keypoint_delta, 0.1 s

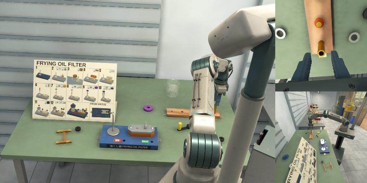R 479 958 1426, 1 100 -1, 2 1 100, 36. Base. Camera 1060, 2 54 84, 100 -4 0

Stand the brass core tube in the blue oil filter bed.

R501522501 B500500500
